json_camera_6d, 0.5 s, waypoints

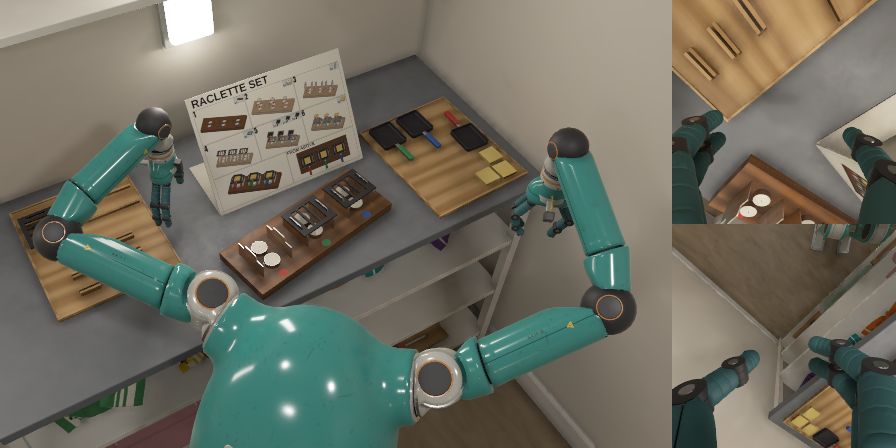R 415 9 1557, -4 64 77, -98 -18 9, 46, tips 0 -32 145, 12 31 146, -12 31 147. L -381 -57 1741, -1 64 77, 16 -76 63, 114, tips 0 66 146, 12 -65 147, -12 -65 147. Base. Camera 1431, 4 -65 -76
{"right": {"position": [0.415, 0.009, 1.557], "rotation": [-0.199, 0.747, -0.634, -0.979, -0.181, 0.094], "gripper": 0.046, "thumb": [0.000, -0.032, 0.145], "index": [0.012, 0.031, 0.146], "middle": [-0.012, 0.031, 0.147]}, "left": {"position": [-0.381, -0.057, 1.741], "rotation": [-0.988, -0.129, 0.090, 0.157, -0.760, 0.630], "gripper": 0.114, "thumb": [0.000, 0.066, 0.146], "index": [0.012, -0.065, 0.147], "middle": [-0.012, -0.065, 0.147]}, "base": [0.000, 0.000, 0.000]}

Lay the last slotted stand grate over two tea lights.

{"right": {"position": [0.415, 0.009, 1.557], "rotation": [-0.199, 0.747, -0.634, -0.979, -0.180, 0.095], "gripper": 0.047, "thumb": [0.000, -0.032, 0.145], "index": [0.012, 0.031, 0.146], "middle": [-0.012, 0.031, 0.147]}, "left": {"position": [-0.574, -0.058, 1.733], "rotation": [-0.969, 0.173, -0.175, -0.245, -0.753, 0.611], "gripper": 0.114, "thumb": [0.000, 0.066, 0.146], "index": [0.012, -0.066, 0.147], "middle": [-0.012, -0.065, 0.147]}, "base": [0.000, 0.000, 0.000]}
